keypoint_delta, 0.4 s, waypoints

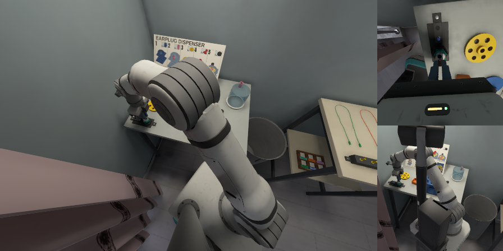R -238 579 371, 0 100 1, 27 -1 96, 8. Camera 656, 0 88 48, 100 0 0

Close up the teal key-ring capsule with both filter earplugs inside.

R500510499501500505499500497
